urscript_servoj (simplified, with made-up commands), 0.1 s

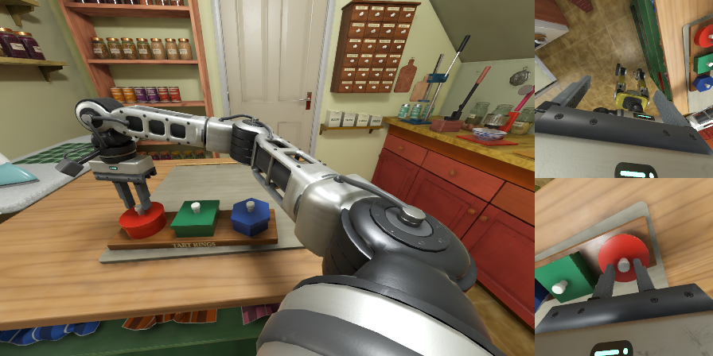R joints 95 35 -82 71 -88 100 -79, 543 -217 111, -1 4 -100, 90 43 1, 33. L joints 167 10 -147 58 -17 116 -157, 367 170 456, 0 0 -100, 0 -100 0, 110. Torso joints 460. Base. Head -59 30. Camera 87 -78 384, 44 -75 -49, -86 -51 0
right: servoj([1.6495, 0.6095, -1.4256, 1.2347, -1.5315, 1.7525, -1.3737])
right: rq_move(177)
left: servoj([2.9138, 0.1787, -2.5650, 1.0052, -0.3017, 2.0170, -2.7317])
left: rq_move(0)
set_torso([0.460])
set_base([0.000, 0.000, 0.0000])
set_head([-1.0340, 0.5170])

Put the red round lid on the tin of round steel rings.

right: servoj([1.7236, 0.6341, -1.4141, 1.2867, -1.4785, 1.8217, -1.3315])
right: rq_move(130)
left: servoj([2.9173, 0.1810, -2.5652, 1.0158, -0.3013, 2.0106, -2.7293])
set_torso([0.462])
set_base([0.000, 0.000, -0.0001])
set_head([-1.0326, 0.5166])
